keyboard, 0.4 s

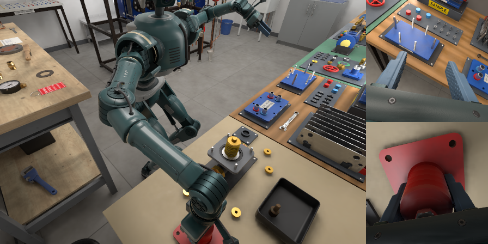R 54 546 176, 0 100 0, -71 0 -71, 54. L 458 308 1065, 76 55 -35, -42 1 -91, 60. Base. Camera 1354, 1 67 74, 100 -1 0

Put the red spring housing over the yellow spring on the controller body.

R> d9 r60 w15 x10
